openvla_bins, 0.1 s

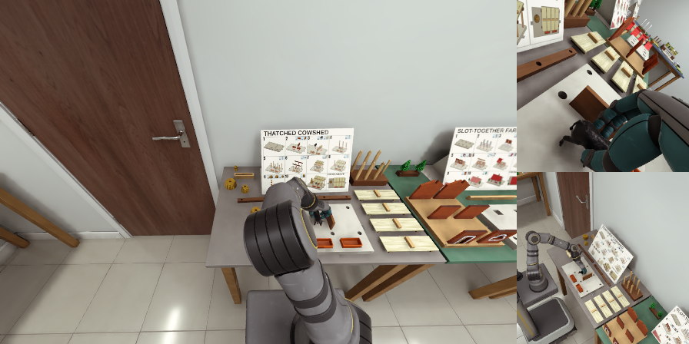R 230 170 694, 6 70 72, 100 -6 -3, 24, tips 13 22 104, 20 59 105, 5 58 105. Base. Camera 661, 0 -74 -68

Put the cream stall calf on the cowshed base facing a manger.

128 121 121 128 128 128 106 128 128 128 128 128 128 128 128 128 128 128 128
